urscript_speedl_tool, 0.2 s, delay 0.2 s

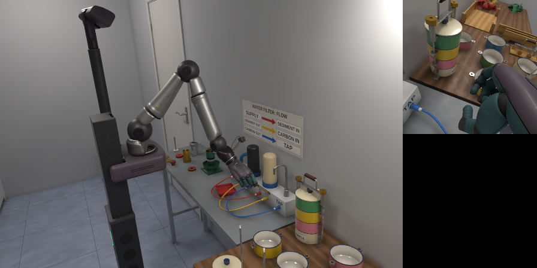R 168 677 1247, 37 91 17, 41 0 -91, 10, tips 17 29 107, 17 65 108, 6 43 74, -10 40 66, -22 39 59. Base. Camera 1701, -3 32 95, 100 9 0

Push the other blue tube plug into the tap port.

halt
